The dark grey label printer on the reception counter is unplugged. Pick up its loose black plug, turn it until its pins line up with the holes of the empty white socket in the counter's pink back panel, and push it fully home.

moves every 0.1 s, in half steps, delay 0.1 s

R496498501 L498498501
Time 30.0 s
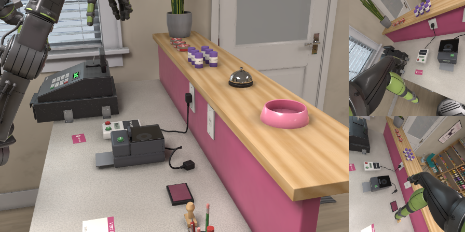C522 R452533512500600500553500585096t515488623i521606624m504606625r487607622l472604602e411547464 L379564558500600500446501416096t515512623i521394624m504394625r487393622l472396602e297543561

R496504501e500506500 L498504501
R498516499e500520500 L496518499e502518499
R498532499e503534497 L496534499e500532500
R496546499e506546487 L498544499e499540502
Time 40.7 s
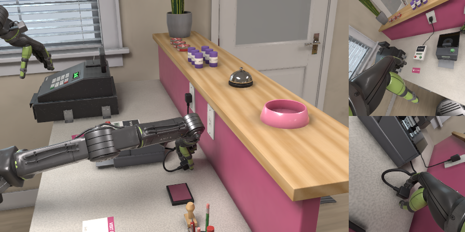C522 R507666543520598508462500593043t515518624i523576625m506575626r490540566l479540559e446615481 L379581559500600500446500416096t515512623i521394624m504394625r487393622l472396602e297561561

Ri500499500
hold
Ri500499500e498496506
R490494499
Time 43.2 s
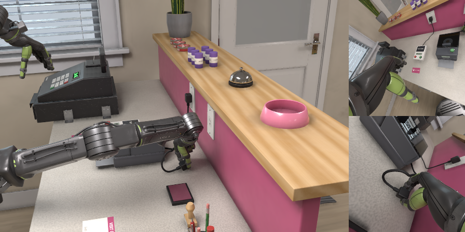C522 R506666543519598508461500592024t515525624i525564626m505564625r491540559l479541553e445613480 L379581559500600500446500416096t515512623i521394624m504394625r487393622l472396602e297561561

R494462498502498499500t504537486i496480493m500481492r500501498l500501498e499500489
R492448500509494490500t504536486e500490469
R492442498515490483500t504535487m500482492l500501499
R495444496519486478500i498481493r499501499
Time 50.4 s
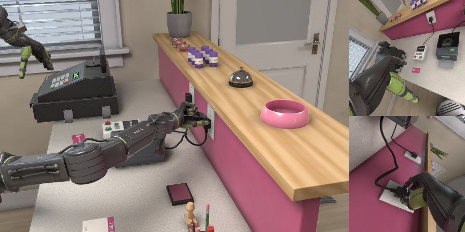C522 R522627550595518525476495597012t516529624i525566627m505546619r490543556l478542551e443613452 L379581558500600501446501416096t515512623i521394624m504394625r487393622l472396602e298561561

R480496498t504529488m501500500
R472494496t504527489i495474491
R468492495t503526490m500498499
R474488497502502501500t503525490
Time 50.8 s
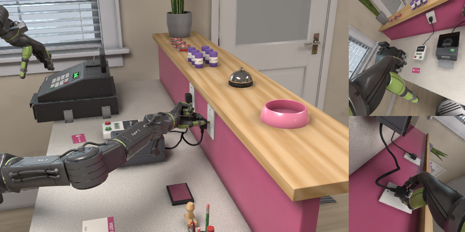C522 R519627549595518524476495597013t517531624i525569627m506548620r490543556l478542551e443614449 L379581559500600500446500416096t515512623i521394624m504394625r487393622l472396602e297561561

R484488498501502502500
R494490500
hold
hold
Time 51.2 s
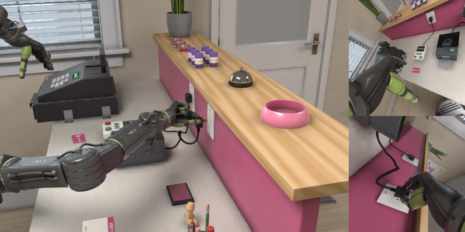C522 R516626549595519523477494597013t517531624i524569627m506548620r490543556l478542551e442614447 L379581558500600500446501416096t515512623i521394624m504394625r487393622l472396602e297561561

hold
hold
hold
R498494501
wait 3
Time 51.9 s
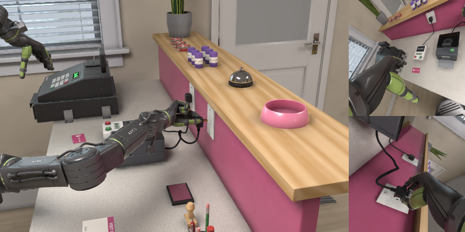C522 R516625549595519523477494597013t517531624i524569627m506548620r490543556l478542551e442614447 L379581558500600500446500416096t515512623i521394624m504394625r487393622l472396602e297561561

Rt504525491
hold
R498496499502500501500
R501498498504500499500
R501498496509498498500
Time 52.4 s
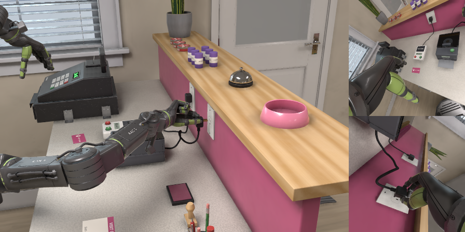C522 R516625549595518524477493597013t517531624i524569627m506548619r490543556l478542551e442615447 L379581558500600500446500416096t515512623i521394624m504394625r487393622l472396602e297561561

R500500494511498499500
R500498494511498499500
R500498494511496499500
R500498494511496499500
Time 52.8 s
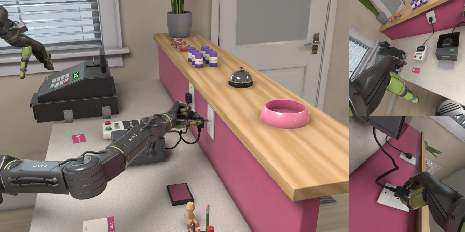C522 R517626548595516527475486596013t517530624i524569627m506548619r490543556l478542551e442619446 L379581558500600500446500416096t515512623i521394624m504394625r487393622l472396602e297561561

R502498494511498499500
R505496497508500500500
R510496501
R512496503
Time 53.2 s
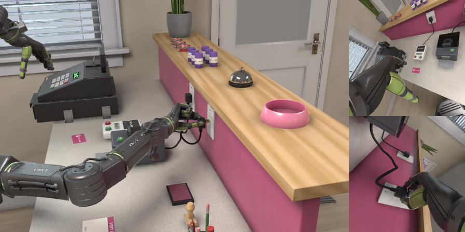C522 R518626547595514529475480595013t517531624i524569627m506548619r490543556l478542551e442623444 L379581558500600501446501416096t515512623i521394624m504394625r487393622l472396602e297561561

R510496503
R506496502
hold
Rt505525491m500498499
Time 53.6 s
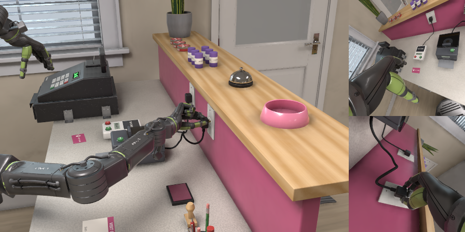C522 R521626548595514529474480595013t517530624i524569627m506548619r490543556l478542551e443622446 L379581558500600500446500416096t515512623i521394624m504394625r487393622l472396602e297561561

hold
R498496499
hold
R498496499501498498500
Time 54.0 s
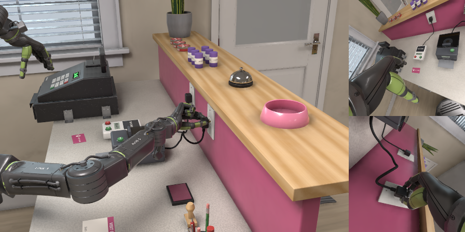C522 R521626548595514529474480595013t518530624i524568627m506547619r490543556l478542551e443622446 L379581558500600500446501416096t515512623i521394624m504394625r487393622l472396602e297561561

R498494499
R502496499500496500500
R502494499
R502494499501498498500
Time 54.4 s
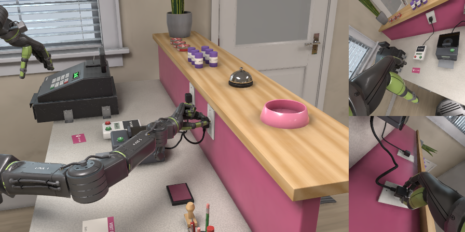C522 R522626548594514531472480594013t518530624i524568627m506547619r490543556l478542551e443622446 L379581558500600500446500416096t515512623i521394624m504394625r487393622l472396602e297561561

R502496501
R502498501
R504496501
R508498500
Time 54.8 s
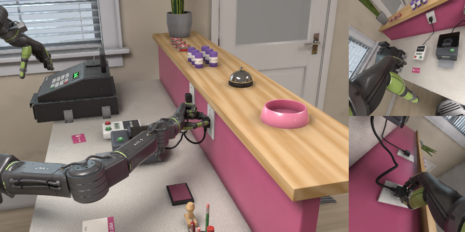C522 R522626548594513532471480594013t518530624i524568627m506547619r490543556l478542551e443622447 L379581558500600501446501416096t515512623i521394624m504394625r487393622l472396602e297561561

R513498499
R516500501
R518500501
R519500499
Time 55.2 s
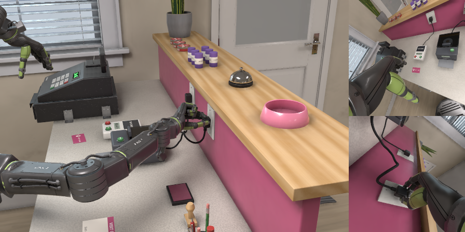C522 R523626548594513532470480593012t518530624i524568627m506547619r490543556l478542551e444623448 L378581558500600501446501416096t515512623i521394624m504394625r487393622l472396602e297561561

R521502500500502500500
hold
Rt500527489i497477492m500502501
hold
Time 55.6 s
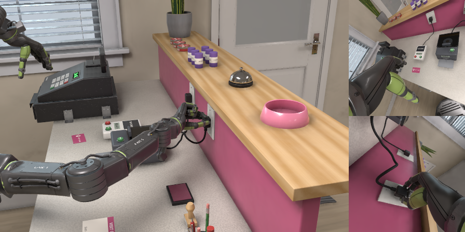C522 R523626548593513533470480593012t518530624i524568627m506546619r490543556l478542551e444623448 L378581558500600501446501416096t515512623i521394624m504394625r487393622l472396602e298561561

hold
hold
R514500502
R510500503
R506498502
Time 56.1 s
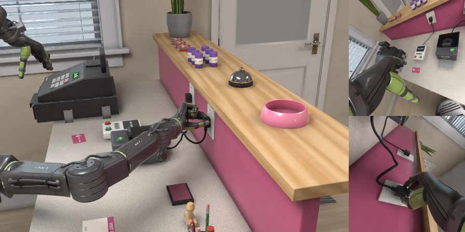C522 R523626548594513533470480593012t518532623i525569627m506548619r490543556l478542551e444623448 L379581558500600501446501416096t515512623i521394624m504394625r487393622l472396602e298561561

R499498502
R498496501
R495496503
hold
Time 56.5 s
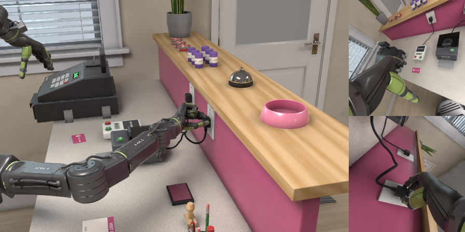C522 R523626548594514532471480594012t517531624i525569627m506548620r490543556l478542551e443623447 L379581558500600501446501416096t515512623i521394624m504394625r487393622l472396602e297561561

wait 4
Rt500514496i498488497
Rt500501500i500499500
Rt500498500i500502500m500502500
Rt500497500i500504500m500505501
